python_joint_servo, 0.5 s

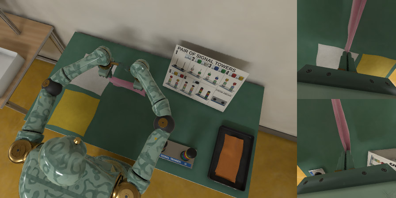R joints 112 14 -99 62 137 -110 -7, 614 -103 979, 0 -2 -100, 100 0 0, 3. L joints 101 13 -76 59 127 -127 0, 622 101 978, 0 -1 -100, -100 1 0, 2. Torso joints 251. Base. Camera 194 -294 2005, 33 12 -94, 33 -94 0
right.servo_j([1.962, 0.252, -1.723, 1.091, 2.388, -1.916, -0.128])
right.gripper.move(0.003)
left.servo_j([1.761, 0.224, -1.326, 1.030, 2.224, -2.211, -0.002])
left.gripper.move(0.002)
torso.move(0.251)
base.move(0.000, 0.000, 0.000)

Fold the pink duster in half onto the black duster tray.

right.servo_j([2.016, 0.241, -1.763, 1.254, 2.407, -1.849, 0.148])
right.gripper.move(0.002)
left.servo_j([1.748, 0.321, -1.300, 1.130, 2.252, -2.261, -0.120])
left.gripper.move(0.003)
